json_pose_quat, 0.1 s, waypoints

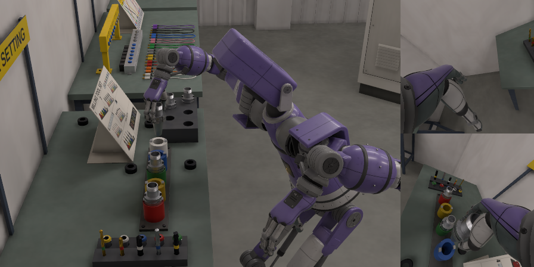R 365 -410 268, 0 0 -100, 81 58 0, 54, tips 14 13 124, 24 83 125, 5 82 125, -10 43 56. L 335 428 323, 0 0 -100, -99 -17 0, 96, tips 15 12 123, 21 -106 124, 4 -106 125, -13 -107 122. Base. Camera 923 1281 1217, -34 -79 -50, -91 40 -1
{"right": {"position": [0.365, -0.410, 0.268], "rotation": [0.001, 0.457, 0.890, -0.002], "gripper": 0.054, "thumb": [0.014, 0.013, 0.124], "index": [0.024, 0.083, 0.125], "middle": [0.005, 0.082, 0.125], "ring": [-0.010, 0.043, 0.056]}, "left": {"position": [0.335, 0.428, 0.323], "rotation": [0.001, -0.765, 0.644, -0.001], "gripper": 0.096, "thumb": [0.015, 0.012, 0.123], "index": [0.021, -0.106, 0.124], "middle": [0.004, -0.106, 0.125], "ring": [-0.013, -0.107, 0.122]}, "base": [0.000, 0.000, 0.000]}

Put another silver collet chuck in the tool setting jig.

{"right": {"position": [0.387, -0.360, 0.268], "rotation": [-0.001, 0.312, 0.950, 0.000], "gripper": 0.040, "thumb": [0.018, 0.058, 0.110], "index": [0.022, 0.058, 0.121], "middle": [0.005, 0.059, 0.119], "ring": [-0.010, 0.042, 0.056]}, "left": {"position": [0.334, 0.429, 0.323], "rotation": [0.001, -0.765, 0.644, -0.002]}, "base": [-0.001, 0.000, 0.000]}
